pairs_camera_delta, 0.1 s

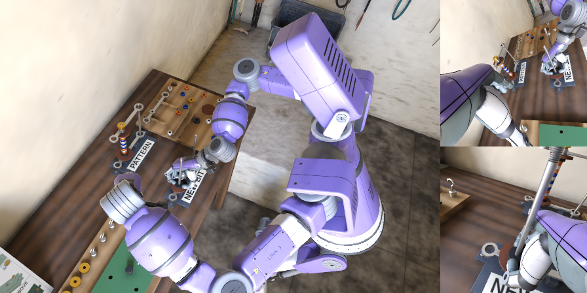R -143 138 1295, -26 83 50, -92 -37 13, 12, tips 17 28 106, 17 65 108, 6 45 64, -10 42 57. L -223 147 984, -13 61 78, 14 79 -59, 96, tips 15 12 123, 21 -106 124, 4 -106 125, -13 -107 122. Base. Camera 1156, 13 -61 -78

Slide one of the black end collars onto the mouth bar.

R: position x=+0 y=-1 z=+0 rotation rx=+0.1 ry=+0.0 rz=+0.0 grip=-4 thumb thumb_x=+0 thumb_y=+1 thumb_z=-1 index index_x=+1 index_y=-4 index_z=-1 middle middle_x=+0 middle_y=+0 middle_z=+0 ring ring_x=+0 ring_y=+0 ring_z=+0 | L: position x=+0 y=-1 z=-1 | base forward=+0 left=+0 turn_left=+0.0
